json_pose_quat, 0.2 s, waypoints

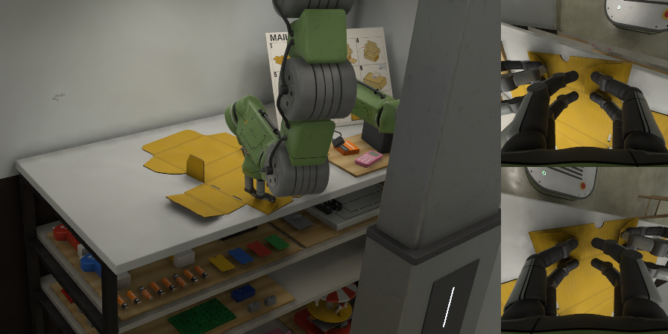R 383 -116 31, -8 44 -89, -17 88 45, 19, tips 18 -16 146, 18 18 147, -18 18 147, -18 -17 146. L 364 -17 30, 8 -44 -89, -16 88 -45, 17, tips 18 16 146, 18 -17 146, -18 -17 146, -18 17 146. Base. Camera -706 965 826, 68 -58 -45, -62 -78 8
{"right": {"position": [0.383, -0.116, 0.031], "rotation": [0.022, 0.093, -0.969, -0.230], "gripper": 0.019, "thumb": [0.018, -0.016, 0.146], "index": [0.018, 0.018, 0.147], "middle": [-0.018, 0.018, 0.147], "ring": [-0.018, -0.017, 0.146]}, "left": {"position": [0.364, -0.017, 0.030], "rotation": [0.020, -0.089, 0.969, -0.231], "gripper": 0.017, "thumb": [0.018, 0.016, 0.146], "index": [0.018, -0.017, 0.146], "middle": [-0.018, -0.017, 0.146], "ring": [-0.018, 0.017, 0.146]}, "base": [0.000, 0.000, 0.000]}

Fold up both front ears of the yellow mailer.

{"right": {"position": [0.382, -0.119, 0.040], "rotation": [0.022, 0.092, -0.968, -0.231], "gripper": 0.020, "thumb": [0.018, -0.018, 0.147], "ring": [-0.018, -0.018, 0.147]}, "left": {"position": [0.363, -0.014, 0.039], "rotation": [0.020, -0.090, 0.968, -0.231], "gripper": 0.019, "thumb": [0.018, 0.017, 0.146], "index": [0.018, -0.016, 0.146], "middle": [-0.018, -0.016, 0.146], "ring": [-0.018, 0.017, 0.147]}}
